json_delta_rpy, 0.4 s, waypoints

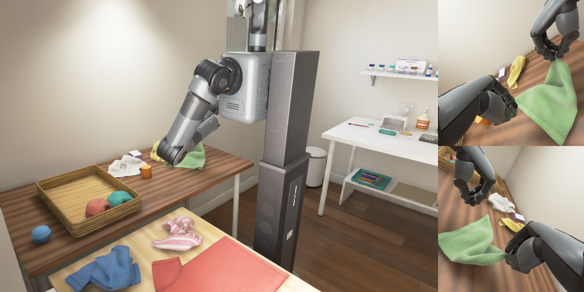R 505 -123 873, 1 2 -100, 66 75 2, 1, tips 16 41 122, 24 58 124, 6 60 124, -13 53 121. L 425 32 873, 3 -1 -100, -98 -18 -2, 0, tips 17 -42 123, 24 -53 125, 6 -52 124, -13 -52 121. Base. Camera -560 910 1378, 61 -70 -36, -75 -66 2

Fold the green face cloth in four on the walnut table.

{"right": {"position": {"x": 0.0, "y": -0.2, "z": 0.0}, "grip": 0.00, "thumb": {"thumb_x": 2.8, "thumb_y": 10.9, "thumb_z": -4.6}, "index": {"index_x": -0.9, "index_y": -8.2, "index_z": -3.4}, "middle": {"middle_x": 0.0, "middle_y": -4.5, "middle_z": -2.0}, "ring": {"ring_x": -0.1, "ring_y": -0.1, "ring_z": 0.0}}, "left": {"position": {"x": -11.2, "y": -18.7, "z": -24.8}, "rotation": {"roll": 0.1, "pitch": 0.7, "yaw": 7.9}, "grip": 0.09, "thumb": {"thumb_x": -0.1, "thumb_y": 9.3, "thumb_z": 0.5}, "index": {"index_x": 0.7, "index_y": -7.8, "index_z": -0.2}, "middle": {"middle_x": 0.0, "middle_y": -8.6, "middle_z": 0.3}, "ring": {"ring_x": -0.8, "ring_y": -9.3, "ring_z": -0.1}}}
